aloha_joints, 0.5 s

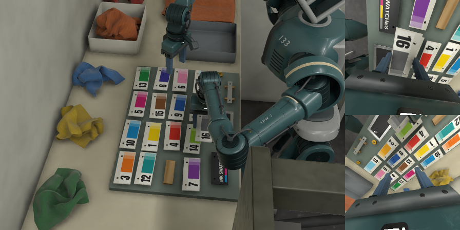R joints 113 13 -105 86 -66 83 -77, 457 -7 281, -1 0 -100, 55 83 -1, 65. L joints 75 41 -89 124 75 -89 -11, 348 126 120, 1 1 -100, 100 -6 1, 57. Torso joints 428. Base. Camera 439 1241 1334, 1 -69 -72, -100 -4 2
[1.308, 0.719, -1.554, 2.157, 1.312, -1.560, -0.193, 0.52, 1.980, 0.221, -1.838, 1.505, -1.154, 1.443, -1.352, 0.59, 0.428, 0.000, 0.000, 0.000]

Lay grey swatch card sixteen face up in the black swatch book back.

[1.273, 0.434, -1.603, 2.234, 1.251, -1.619, 0.165, 0.48, 1.867, 0.229, -1.953, 1.475, -1.240, 1.302, -1.048, 0.59, 0.427, 0.000, 0.000, 0.000]
